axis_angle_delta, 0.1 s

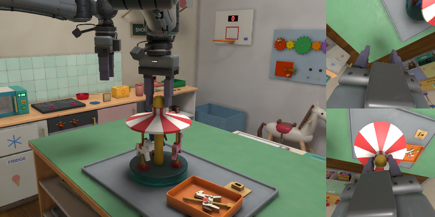R 283 -10 217, 0 0 -100, 41 -91 0, 43. L 282 241 259, 0 0 -100, -70 -71 0, 61. Base. Camera -203 -550 398, 66 71 -27, 73 -68 1

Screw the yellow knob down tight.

right rotation: 0.00 0.00 1.00 5.0; gripper: 1.6
left position: 0.0 0.0 0.0
base: 0.0 0.0 0.0
